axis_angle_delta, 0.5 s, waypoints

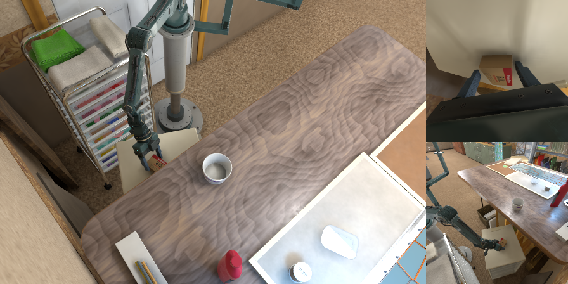R 606 -17 703, 44 32 -84, -84 49 -26, 76. Camera 1165 149 2032, -46 5 -89, -7 99 10

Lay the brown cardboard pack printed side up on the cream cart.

position: -1.5 -0.8 7.0; rotation: -0.38 0.77 0.51 0.3; gripper: 7.7
